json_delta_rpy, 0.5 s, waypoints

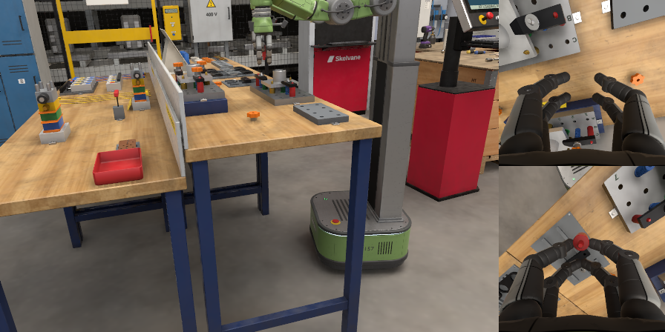R 474 -201 1055, -5 4 -100, 36 93 2, 18, tips 18 -18 146, 18 16 146, -18 4 146, -18 -7 146. L 481 301 1059, 0 0 -100, 0 100 0, 36, tips 18 26 147, 18 -26 147, -18 -26 147, -18 26 147. Base. Camera 542 1795 1225, 1 -93 -37, -100 1 -4

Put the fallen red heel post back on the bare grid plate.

{"right": {"position": {"x": -45.1, "y": 85.9, "z": -26.5}, "rotation": {"roll": 2.1, "pitch": 5.5, "yaw": -32.6}, "grip": 0.03, "thumb": {"thumb_x": -0.1, "thumb_y": 12.8, "thumb_z": -5.0}, "index": {"index_x": 3.0, "index_y": -19.0, "index_z": -8.0}, "middle": {"middle_x": 0.0, "middle_y": -19.2, "middle_z": -10.7}, "ring": {"ring_x": 0.0, "ring_y": 18.7, "ring_z": -9.7}}, "left": {"position": {"x": -0.4, "y": 0.0, "z": 0.3}, "rotation": {"roll": 0.0, "pitch": -0.1, "yaw": 0.0}, "grip": 0.29, "thumb": {"thumb_x": 0.0, "thumb_y": 0.4, "thumb_z": 0.2}, "index": {"index_x": 0.0, "index_y": -0.7, "index_z": 0.3}, "middle": {"middle_x": 0.0, "middle_y": -0.3, "middle_z": 0.1}, "ring": {"ring_x": 0.0, "ring_y": 0.3, "ring_z": 0.1}}}
